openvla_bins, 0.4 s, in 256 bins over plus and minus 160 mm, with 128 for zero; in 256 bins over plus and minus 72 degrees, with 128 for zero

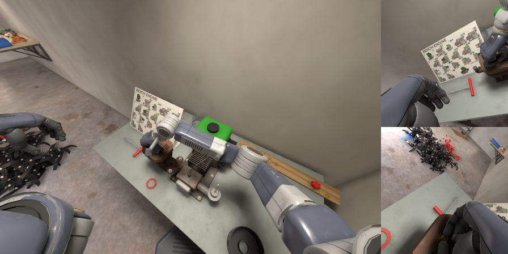R -185 117 620, 1 68 73, -93 -27 26, 3, tips 17 34 107, 18 60 108, 6 43 74, -10 40 66, -21 39 60. L -411 50 375, 0 68 73, -25 71 -66, 35, tips 15 -22 124, 21 -72 126, 4 -72 125, -13 -73 121, -28 -74 110. Base. Head 5 47. Camera 722, 0 -68 -73

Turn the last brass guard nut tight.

126 128 128 128 105 104 0 129 128 126 129 125 126 128 128 127 128 129 126 128 128 127 128 128 128 128 128 128 94 128 128 128 128 128 128 128 128 128 128 128 128 128 128 128 128 128 128 128 128
